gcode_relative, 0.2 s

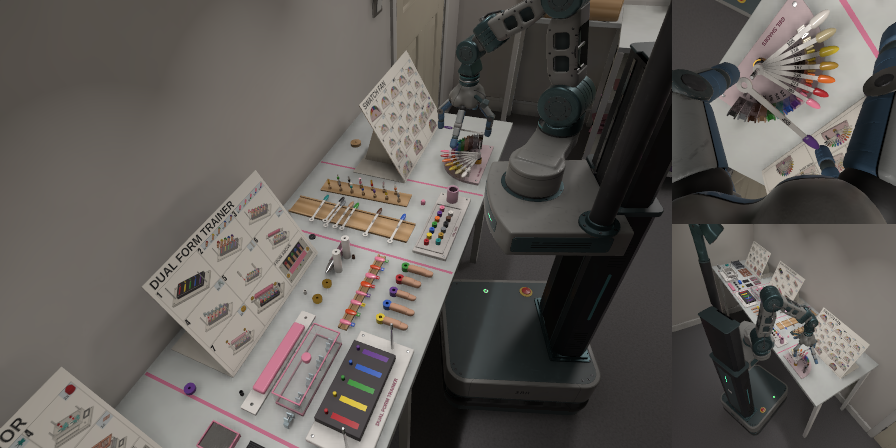R 206 -311 912, 0 0 -100, 93 -37 0, 132, tips 0 -75 157, 120 0 142, 0 75 157, -122 0 140. Base. Camera 405 1003 1721, 15 -72 -68, -99 -11 -10

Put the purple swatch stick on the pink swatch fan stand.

G91 G1 X0.2 Y0.1 Z-1.8 A0.0 B0.0 C0.0 S129.2
